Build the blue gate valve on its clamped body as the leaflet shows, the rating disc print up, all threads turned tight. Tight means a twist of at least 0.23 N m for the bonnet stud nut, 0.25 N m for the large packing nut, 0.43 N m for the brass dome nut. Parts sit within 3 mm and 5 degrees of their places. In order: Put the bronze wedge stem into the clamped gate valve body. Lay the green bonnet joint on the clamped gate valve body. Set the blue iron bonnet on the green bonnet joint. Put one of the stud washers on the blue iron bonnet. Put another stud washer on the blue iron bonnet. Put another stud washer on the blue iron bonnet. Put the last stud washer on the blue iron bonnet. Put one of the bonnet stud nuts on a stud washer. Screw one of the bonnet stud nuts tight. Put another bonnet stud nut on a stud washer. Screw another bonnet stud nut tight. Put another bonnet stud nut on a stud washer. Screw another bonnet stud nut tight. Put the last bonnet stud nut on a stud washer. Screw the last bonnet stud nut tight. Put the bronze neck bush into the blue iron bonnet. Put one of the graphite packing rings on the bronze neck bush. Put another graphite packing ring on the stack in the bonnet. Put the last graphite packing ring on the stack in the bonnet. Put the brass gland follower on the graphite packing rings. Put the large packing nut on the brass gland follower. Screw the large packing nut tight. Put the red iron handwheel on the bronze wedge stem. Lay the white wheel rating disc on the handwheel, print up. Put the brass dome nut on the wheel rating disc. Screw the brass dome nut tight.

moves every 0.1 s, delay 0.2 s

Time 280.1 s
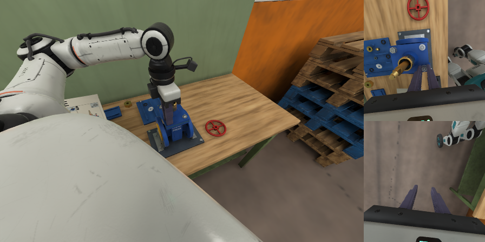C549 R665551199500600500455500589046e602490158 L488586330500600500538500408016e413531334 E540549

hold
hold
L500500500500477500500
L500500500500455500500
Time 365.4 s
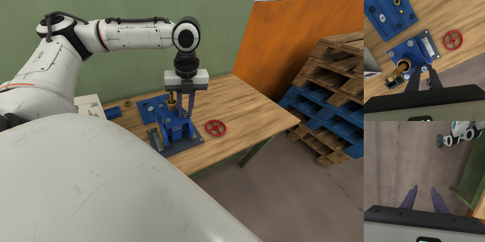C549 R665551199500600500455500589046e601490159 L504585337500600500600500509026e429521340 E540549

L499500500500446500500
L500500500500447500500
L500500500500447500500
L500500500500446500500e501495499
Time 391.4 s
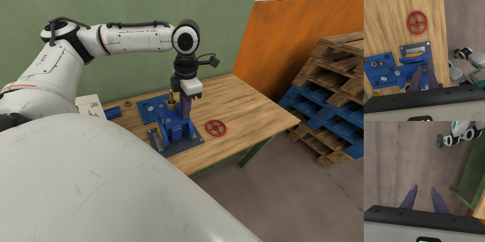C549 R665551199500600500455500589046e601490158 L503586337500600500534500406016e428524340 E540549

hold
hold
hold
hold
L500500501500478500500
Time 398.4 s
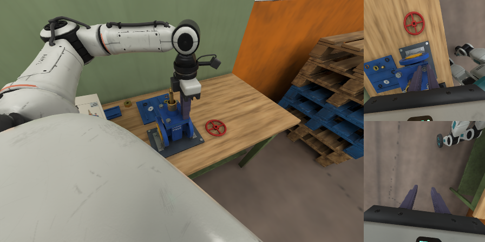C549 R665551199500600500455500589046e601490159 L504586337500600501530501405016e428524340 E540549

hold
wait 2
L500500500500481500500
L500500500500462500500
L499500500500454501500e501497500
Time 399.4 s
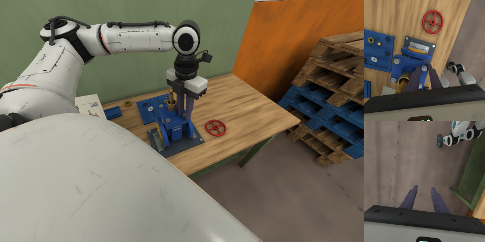C549 R665551199500600500455500589046e601490159 L503586337500600500581500441026e429523340 E540549

L500500500500454500500
L500500500500453500500e499496499
L500500500500453500500
L500499500500454500500
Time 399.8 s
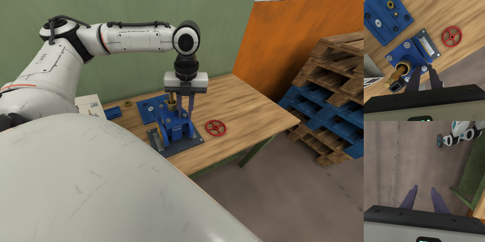C549 R665551199500600500455500589046e601490159 L503586337500600500600500497026e429523340 E540549

L500500500500457500500
L500500500500473500500
hold
L500500500500499500500
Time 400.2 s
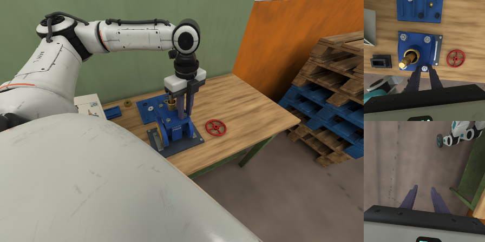C549 R665551199500600500455500589046e601489159 L503586337500600500574500568026e428522340 E540549

hold
L500500500500500500474
hold
hold
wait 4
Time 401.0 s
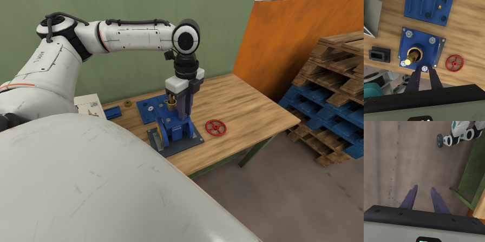C549 R665551199500600500455500589046e601489159 L503586337500600500568500574026e428522340 E540549

hold
L499500500500502500500
L499500500500511500500
L499500500500520500500e500496499
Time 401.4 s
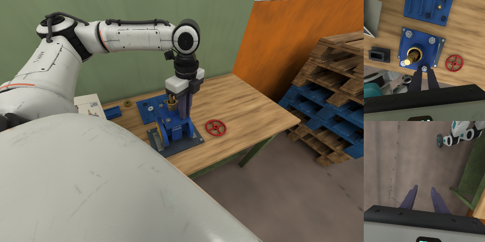C549 R665551199500600500455500589046e601489159 L503586337500600500568500573016e428522340 E540549

L500500500500524500500
L500500500500525500500
L500500500500525500500
L500500500500525500500
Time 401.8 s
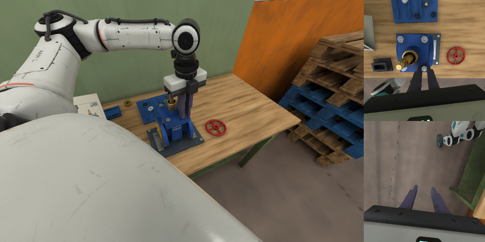C549 R665550199500600500455500589046e601489159 L503586337500600500586500551016e428521340 E540549

L500500500500525500500
L500500500500525500500
L500500500500525500500
L500500500500524500500
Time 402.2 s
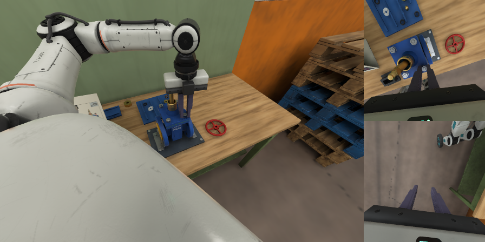C549 R665550199500600500455500589046e601489159 L503586337500600500599500516016e428522340 E540549

L500500500500516500500
hold
L500500500500503500500
hold
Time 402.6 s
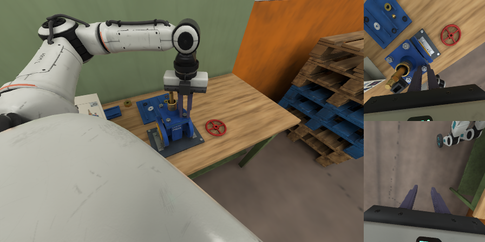C549 R665550199500600500455500589046e601489159 L503586337500600500600500491016e428523340 E540549

L500500500500503500510
hold
hold
hold
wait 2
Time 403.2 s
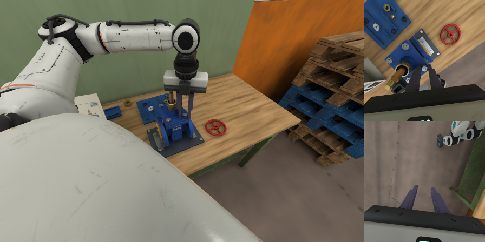C549 R665550199500600500455500589046e601489159 L503586337500600500599500489026e428523340 E540549

L500490500
L500479500e501490499
L501466502e502483498
L501457505e505482498
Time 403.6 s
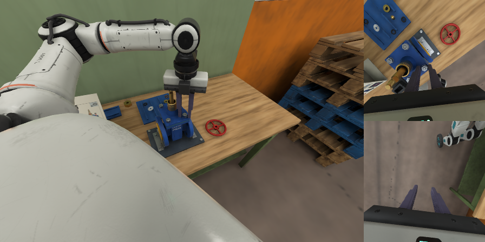C549 R665550199500600500455500589046e601489159 L503584337500600500599500488026e429522340 E540549

L500456515
L499460527
L499475540
L498489549
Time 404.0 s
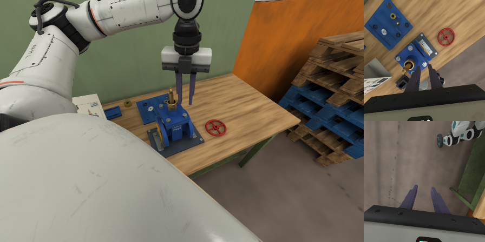C549 R665551199500600500455500589046e601490159 L503568340500600500599500488026e430516339 E540549

L494498553
L489500553
L483501551e501499500
L477503549
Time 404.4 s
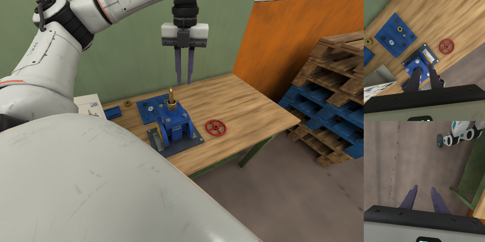C549 R665551199500600500455500589046e601490159 L502560359500600499599500488026e433515340 E540549

L472510545
L469520540
L470532532
L473541523
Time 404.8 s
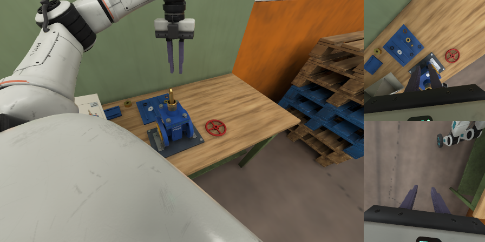C549 R665551199500600500455500589046e601490159 L492562380500600499599500488026e433516340 E540549

L474545518
L475545516e486514498
L475546516e487513497
L476546516e491512498
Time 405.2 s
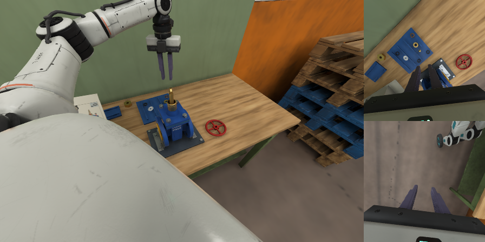C549 R665551199500600500455500589046e601490159 L480578391500600499599500488026e427523340 E540549

L476546515
L476545515
L476543515
L479540514
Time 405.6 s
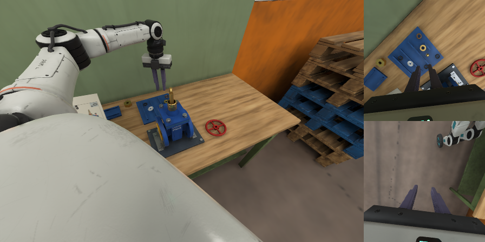C549 R665551199500600500455500589046e601490159 L470598397500600499599500488026e423528339 E540549

L484531511
L489522507
L494511504
hold
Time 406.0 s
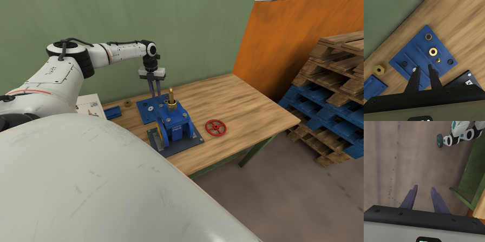C549 R665551199500600500455500589046e601489159 L460615403500600499599500488026e424534339 E540549

hold
hold
hold
B501500499
B510500494
